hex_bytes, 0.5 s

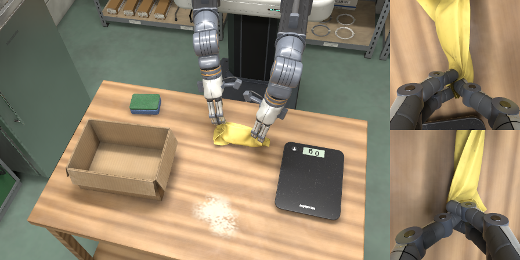R -6 944 715, 10 91 -40, -15 -38 -91, 0, tips 0 0 144, 12 -2 146, -12 1 145. L 111 929 646, -20 98 -4, 54 15 83, 0, tips 0 7 146, 12 -4 148, -12 -6 147. Camera 991, -7 81 58, 100 9 0

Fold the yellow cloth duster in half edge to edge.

7F4A8B6968388018F2FFF8008008008008008008008008007E170C6449E27D75E4FFF800800800800800800800800800
